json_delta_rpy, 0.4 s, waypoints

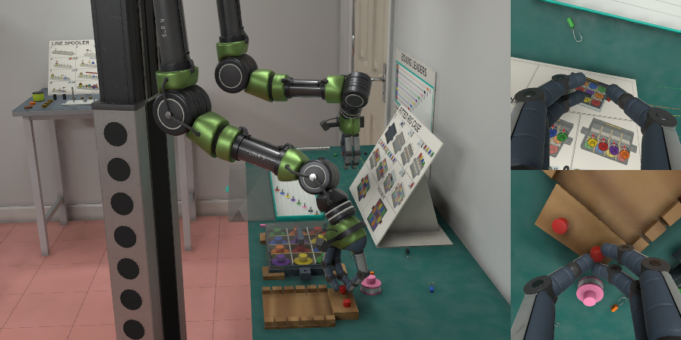R 477 -328 39, 0 0 -100, -87 50 0, 1, tips 0 -11 144, 12 14 147, -12 1 143. L 417 251 122, 0 0 -100, -36 93 0, 23, tips 0 21 145, 12 -20 147, -12 -20 146. Base. Camera 611 -1600 721, -23 92 -32, 97 24 -3

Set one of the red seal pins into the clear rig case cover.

{"right": {"position": {"x": -58.5, "y": 117.0, "z": 65.3}, "rotation": {"roll": -0.4, "pitch": 1.9, "yaw": 10.9}, "grip": 0.00, "thumb": {"thumb_x": 0.0, "thumb_y": 7.3, "thumb_z": -3.0}, "index": {"index_x": 0.0, "index_y": -11.0, "index_z": -4.0}, "middle": {"middle_x": 0.0, "middle_y": -0.6, "middle_z": -0.4}}, "left": {"position": {"x": -0.2, "y": 0.1, "z": 0.1}, "thumb": {"thumb_x": 0.0, "thumb_y": -0.7, "thumb_z": 0.4}, "index": {"index_x": 0.0, "index_y": 0.4, "index_z": 0.1}, "middle": {"middle_x": 0.0, "middle_y": 0.4, "middle_z": 0.1}}, "base": {"forward": 0.0, "left": -0.1, "turn_left": 0.0}}
